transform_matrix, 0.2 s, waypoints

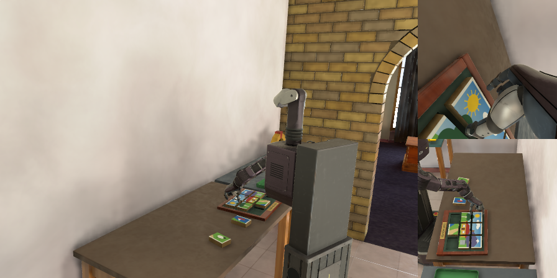R 562 -140 51, 15 -40 -90, 91 42 -3, 43, tips 14 0 104, 12 75 105, 5 38 53, -9 36 47, -18 35 43. Base. Camera -778 994 767, 80 -57 -21, -58 -82 3
matrix: -0.394 0.906 0.153 0.562 0.814 0.421 -0.401 -0.140 -0.427 -0.034 -0.903 0.051; gripper: 0.043; thumb: 0.014 0.000 0.104; index: 0.012 0.075 0.105; middle: 0.005 0.038 0.053; ring: -0.009 0.036 0.047; little: -0.018 0.035 0.043
base: 0.000 0.000 0.000

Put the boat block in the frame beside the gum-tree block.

matrix: -0.443 0.879 0.176 0.552 0.788 0.476 -0.390 -0.132 -0.427 -0.034 -0.904 0.065; gripper: 0.042; thumb: 0.013 0.002 0.104; middle: 0.005 0.037 0.059; ring: -0.009 0.034 0.052; little: -0.018 0.033 0.047
